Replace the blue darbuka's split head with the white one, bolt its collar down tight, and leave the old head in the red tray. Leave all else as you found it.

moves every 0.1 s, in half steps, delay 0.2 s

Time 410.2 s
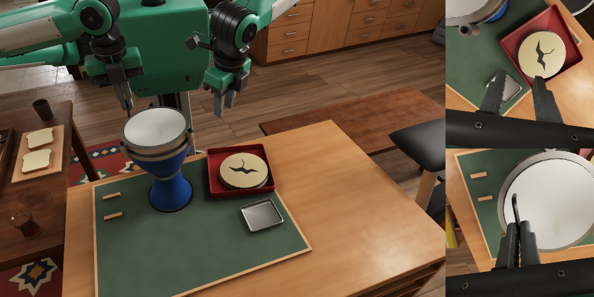C542 R438602400501600500595500532004e343567403 L495609405487599511561499580032e558540468

R535514543500464500500 L443518480504474510500
R533514545500464500500 L445516482504474510500
R531514543500462498500e568494486 L450514486504472512500
R525510535500462498500e562496488 L462510489504472512500
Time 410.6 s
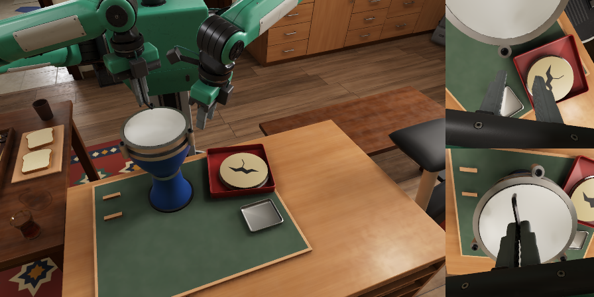C542 R445604408500600500582500557004e351568400 L484612398478597511544500590032e552542460

R517508525500466500500e556498490 L476506493502474510500
R508506514500478500500 L486502498500484506500
hold
hold
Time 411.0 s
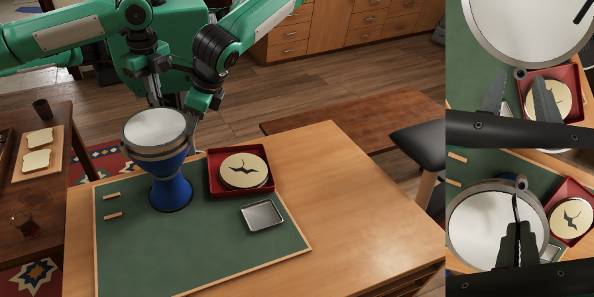C542 R452607416500600500562500578004e358569398 L476614396467594508523500597032e550542458

hold
hold
hold
L500502500
hold
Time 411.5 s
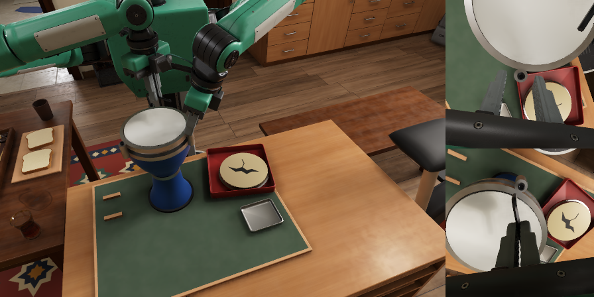C542 R452607416500600500561500579004e358569398 L475614396467594508523500597032e551542458

hold
L498502502
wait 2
L498506502
L496512502500502500500
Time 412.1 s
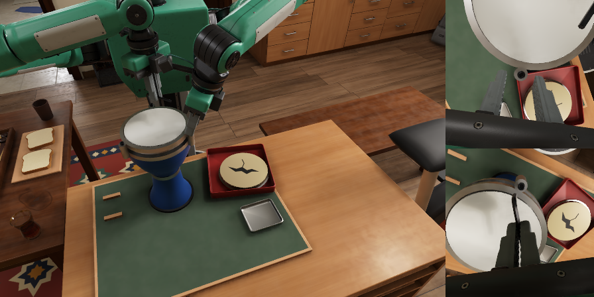C542 R452607416500600500561500579004e358569398 L476614396467594508523500597032e551543458

R496504502500506500500 L496520502502504500500
R494506504500514500500 L496528502500506500500
R492510506500524500500 L496530504
R492512506500530500500 L494526504500502500500
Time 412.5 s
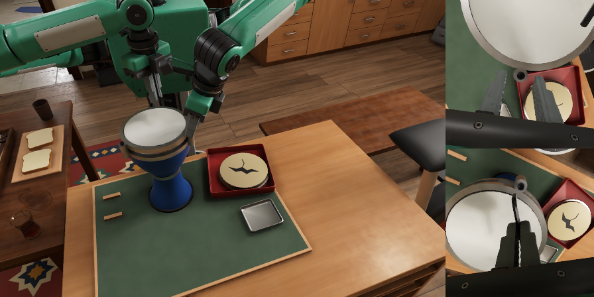C542 R452607416500600500562500578004e358569398 L476617396467594509524500597032e551544457

R492512506500526500500 L494518502
R494510504500518500500 L494512502500500500468
R494512504500510500500 L496506502
R494514504500506500500
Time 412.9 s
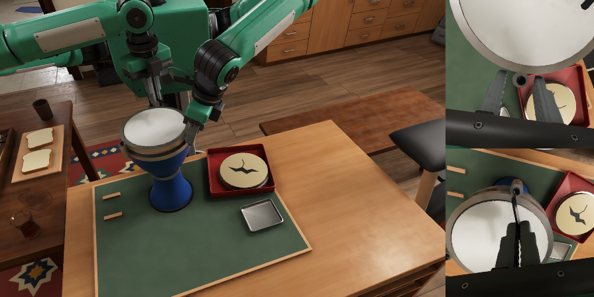C542 R451609417500600500576500565004e357568398 L475622396467594509526500597032e551546455

R494512502500506500500
R494514502500506500500
R494512502500506500500
R494510502500506500500
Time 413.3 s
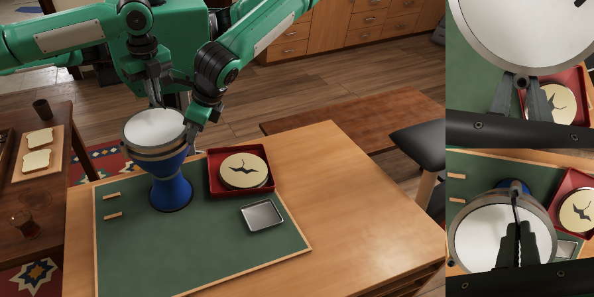C542 R450610417500600500580500560004e357568398 L475622396466594509526500597018e551546455

R492508500500510500500
R490506498500514498500
R488504498498520498500
R488504498498524500500e520484501
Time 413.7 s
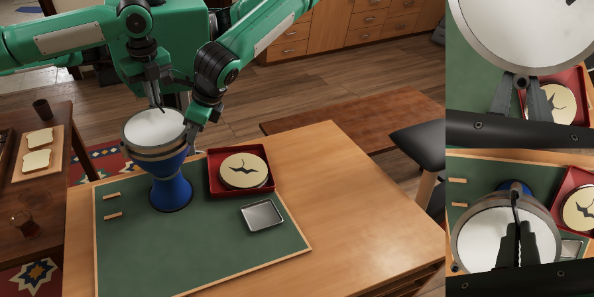C542 R450611417499600501583500556004e356569399 L475622396466594509526500597018e551546455

R490504498500522500500e524482501
R492504498500516500500
R494504500500510500500
hold
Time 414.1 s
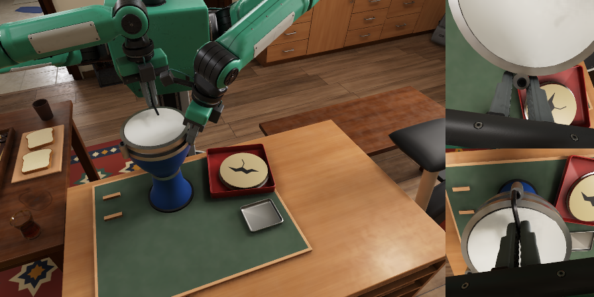C542 R448611416500600500591500541004e354567400 L475622396466594509526500597018e551546455

hold
R498500502498498500500
R498496502498496500500
R502492502500490500500
